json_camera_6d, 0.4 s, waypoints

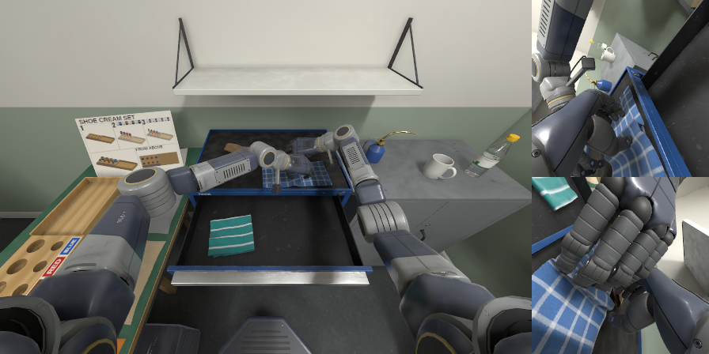R 127 -83 783, -17 24 96, -98 -11 -15, 34, tips 15 22 124, 21 71 125, 4 71 125, -12 71 121, -28 74 109. L 131 -2 706, 13 32 94, -99 14 10, 34, tips 15 -22 124, 21 -71 126, 4 -72 125, -13 -71 122, -28 -74 109. Base. Head 0 46. Camera 1518, 0 -70 -72
{"right": {"position": [0.127, -0.083, 0.783], "rotation": [-0.068, 0.966, -0.251, -0.982, -0.109, -0.152], "gripper": 0.034, "thumb": [0.015, 0.022, 0.124], "index": [0.021, 0.071, 0.125], "middle": [0.004, 0.071, 0.125], "ring": [-0.012, 0.071, 0.121], "little": [-0.028, 0.074, 0.109]}, "left": {"position": [0.131, -0.002, 0.706], "rotation": [0.097, 0.938, -0.332, -0.986, 0.135, 0.096], "gripper": 0.034, "thumb": [0.015, -0.022, 0.124], "index": [0.021, -0.071, 0.126], "middle": [0.004, -0.072, 0.125], "ring": [-0.013, -0.071, 0.122], "little": [-0.028, -0.074, 0.109]}, "base": [0.000, 0.000, 0.000], "head": [0.002, 0.798]}

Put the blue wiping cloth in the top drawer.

{"right": {"position": [0.093, -0.097, 0.767], "rotation": [-0.050, 0.956, -0.289, -0.992, -0.082, -0.098], "gripper": 0.035, "thumb": [0.016, 0.021, 0.124], "index": [0.021, 0.072, 0.125], "middle": [0.004, 0.071, 0.125], "ring": [-0.012, 0.071, 0.121], "little": [-0.028, 0.074, 0.109]}, "left": {"position": [0.098, -0.019, 0.692], "rotation": [0.067, 0.923, -0.378, -0.990, 0.108, 0.089], "gripper": 0.034, "thumb": [0.015, -0.022, 0.124], "index": [0.021, -0.071, 0.126], "middle": [0.004, -0.072, 0.125], "ring": [-0.013, -0.072, 0.122], "little": [-0.028, -0.074, 0.109]}, "base": [0.000, 0.000, 0.000], "head": [0.003, 0.797]}
